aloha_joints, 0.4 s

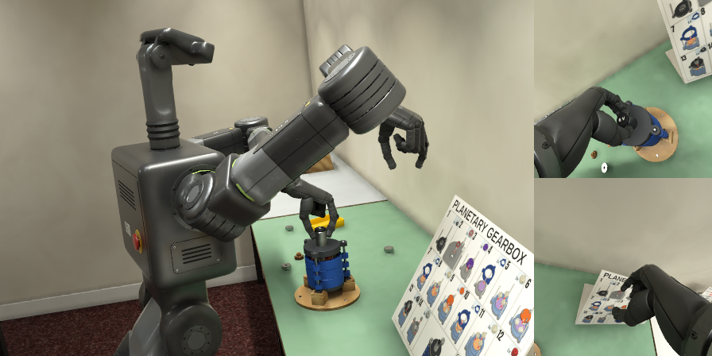R joints 142 45 -112 116 -88 102 -74, 415 -241 352, 0 0 -100, 70 -71 0, 21, tips 15 22 124, 15 72 126, 6 44 74, -10 40 66, -22 39 59. L joints 94 20 -91 133 55 -96 103, 338 -11 163, 0 -3 -100, -99 16 0, 20, tips 15 -27 124, 24 -62 126, 6 -62 125, -10 -43 56, -22 -41 51. Torso joints 293. Base. Camera -279 -1111 628, 40 88 -24, 89 -44 -12
[1.647, 0.343, -1.582, 2.316, 0.958, -1.671, 1.794, 0.21, 0.015, -0.027, 0.124, 0.024, -0.062, 0.126, 0.006, -0.062, 0.125, -0.010, -0.043, 0.056, -0.022, -0.041, 0.051, 2.487, 0.785, -1.953, 2.026, -1.540, 1.773, -1.291, 0.22, 0.015, 0.022, 0.124, 0.015, 0.072, 0.126, 0.006, 0.044, 0.074, -0.010, 0.040, 0.066, -0.022, 0.039, 0.059, 0.293, 0.000, 0.000, 0.000]

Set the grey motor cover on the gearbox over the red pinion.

[1.628, 0.343, -1.604, 2.315, 0.925, -1.664, 1.799, 0.05, 0.017, -0.049, 0.117, 0.022, -0.050, 0.122, 0.006, -0.053, 0.121, -0.010, -0.042, 0.056, -0.021, -0.041, 0.052, 2.487, 0.785, -1.953, 2.026, -1.540, 1.773, -1.291, 0.22, 0.015, 0.021, 0.124, 0.015, 0.071, 0.126, 0.006, 0.044, 0.074, -0.010, 0.040, 0.066, -0.021, 0.039, 0.059, 0.293, 0.000, 0.000, 0.000]
